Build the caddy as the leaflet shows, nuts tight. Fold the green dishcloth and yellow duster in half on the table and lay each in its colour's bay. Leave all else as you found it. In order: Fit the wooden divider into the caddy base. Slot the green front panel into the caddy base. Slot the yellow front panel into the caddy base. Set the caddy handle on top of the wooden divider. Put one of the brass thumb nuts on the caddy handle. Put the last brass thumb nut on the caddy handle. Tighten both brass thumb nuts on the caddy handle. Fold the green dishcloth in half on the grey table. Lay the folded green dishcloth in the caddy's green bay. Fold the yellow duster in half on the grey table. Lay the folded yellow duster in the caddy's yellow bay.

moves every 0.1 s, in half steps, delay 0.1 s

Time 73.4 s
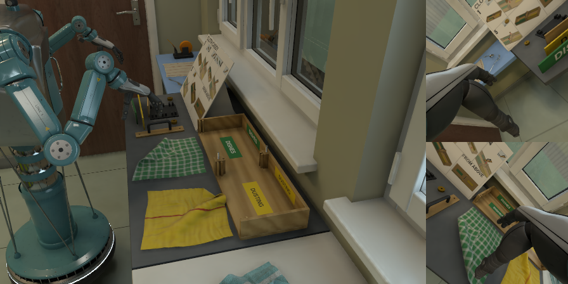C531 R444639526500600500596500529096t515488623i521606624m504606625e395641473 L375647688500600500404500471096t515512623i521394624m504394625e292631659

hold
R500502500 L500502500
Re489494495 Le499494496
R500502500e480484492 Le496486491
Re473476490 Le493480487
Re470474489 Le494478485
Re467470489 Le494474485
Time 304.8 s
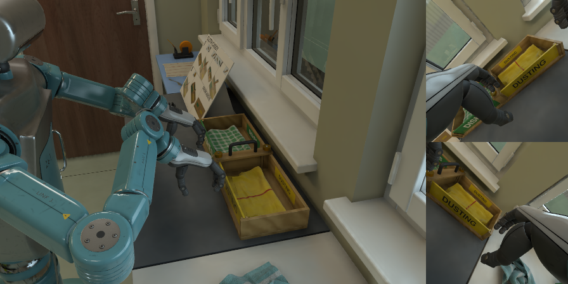C531 R496642429509600501597491522060t515509625i521584625m504585625e462611351 L485643479508600502403509478060t515491624i521416625m504416625e430631532

hold
hold
hold
hold
hold
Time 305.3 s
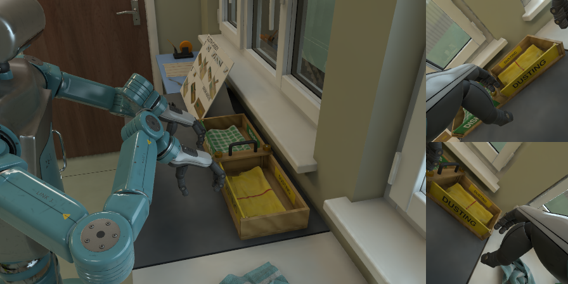C531 R496642429509600501597491522060t515509625i521584625m504585625e462611351 L485643479508600502403509478060t515491624i521416625m504416625e430631532

done
